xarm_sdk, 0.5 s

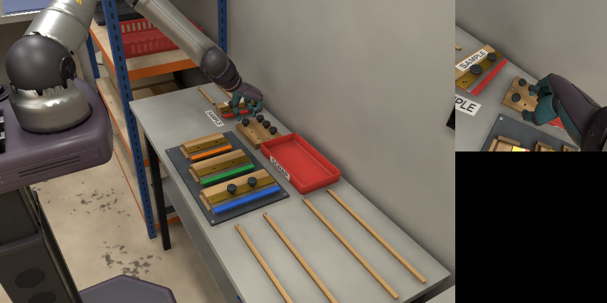R 584 129 929, 0 0 -100, 100 -6 0, 22, tips 15 21 125, 15 73 125, 6 44 74, -10 41 66, -21 39 60. Base. Camera 76 -731 1552, 36 71 -61, 89 -46 0
arm.set_servo_cartesian([584.0, 129.0, 929.4, 180.0, -0.1, 86.6])
arm.set_gripper_position(195)
arm.move_thumb(14.9, 21.1, 124.6)
arm.move_index(15.4, 72.6, 125.4)
arm.move_middle(5.8, 43.5, 73.7)
arm.move_ring(-9.6, 40.7, 66.3)
arm.move_little(-21.0, 38.8, 59.7)
base.move(0.0, 0.0, 0.0)

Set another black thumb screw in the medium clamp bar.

arm.set_servo_cartesian([594.9, 153.3, 909.3, 180.0, 0.0, 90.1])
arm.set_gripper_position(196)
arm.move_thumb(14.3, 20.4, 124.7)
arm.move_index(15.2, 72.0, 125.4)
arm.move_middle(5.8, 43.7, 74.0)
arm.move_ring(-9.6, 40.8, 66.4)
arm.move_little(-21.6, 38.7, 59.7)
